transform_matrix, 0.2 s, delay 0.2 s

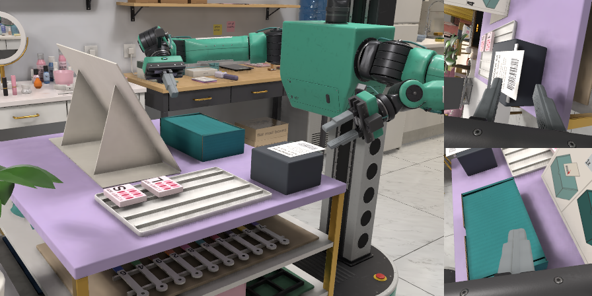R 664 -30 142, 14 79 -59, 98 -18 -1, 0. L 492 394 96, 84 -34 -43, -46 0 -89, 40. Base. Camera 1355 1118 406, -57 -76 -30, -80 59 3
right matrix: 0.114 0.984 0.138 0.664 0.582 -0.178 0.793 -0.030 0.805 -0.010 -0.593 0.142; gripper: 0.000
left matrix: -0.299 -0.459 0.837 0.492 -0.942 0.002 -0.335 0.394 0.152 -0.889 -0.433 0.096; gripper: 0.040
base: 0.000 0.000 0.000

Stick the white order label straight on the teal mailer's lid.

right matrix: 0.114 0.984 0.138 0.664 0.582 -0.179 0.793 -0.030 0.805 -0.011 -0.593 0.142
left matrix: -0.299 -0.459 0.837 0.500 -0.942 0.003 -0.335 0.393 0.152 -0.889 -0.433 0.093
